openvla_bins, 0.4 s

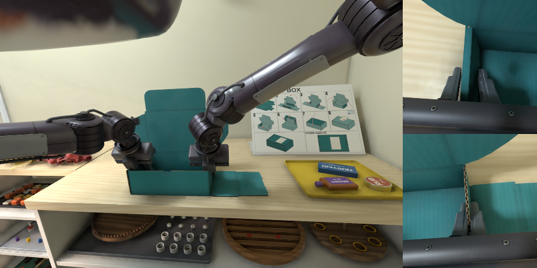R 32 122 615, 11 64 76, 99 -2 -12, 2. L -187 120 630, 11 66 74, 99 -2 -13, 26. Base. Camera 304, -5 -96 -26

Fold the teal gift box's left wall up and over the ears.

127 124 128 127 128 129 0 128 128 128 127 129 128 37 128 128 128
